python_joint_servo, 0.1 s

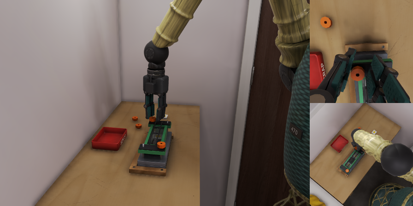R joints 153 -12 -15 127 33 -34 84, 577 -280 984, 0 0 -100, -85 52 0, 32. Torso joints 609. Camera 631 663 1364, -5 -94 -34, -100 5 1
arm.servo_j([2.677, -0.215, -0.268, 2.217, 0.579, -0.587, 1.468])
arm.gripper.move(0.032)
torso.move(0.609)

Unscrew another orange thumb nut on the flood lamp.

arm.servo_j([2.688, -0.112, -0.207, 2.192, 0.375, -0.549, 1.149])
arm.gripper.move(0.023)
